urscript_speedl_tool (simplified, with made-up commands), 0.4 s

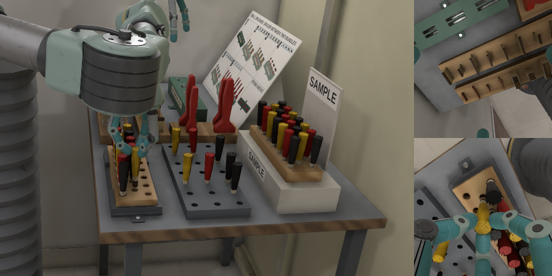R -93 433 912, 0 100 0, -69 0 73, 14, tips 0 -15 145, 13 8 145, -12 7 145. L -82 309 1416, 0 100 0, 32 0 -95, 142, tips 0 82 147, 71 -41 147, -71 -41 147. Base. Camera 557, 4 40 92, 100 -10 0

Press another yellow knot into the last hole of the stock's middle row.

right: speedl(in_tool([0.001, -0.002, 0.025, 0.00, 0.00, 0.00]), a=5)
right: rq_move(255)
right: set_thumb([0.000, 0.000, 0.000])
right: set_index([0.000, 0.000, 0.000])
right: set_middle([0.000, 0.000, 0.000])
left: speedl(in_tool([0.000, 0.000, 0.000, 0.00, 0.00, 0.00]), a=5)
left: rq_move(0)
left: set_thumb([0.000, 0.000, 0.000])
left: set_index([0.000, 0.000, 0.000])
left: set_middle([0.000, 0.000, 0.000])
set_base([0.000, 0.000, 0.000])
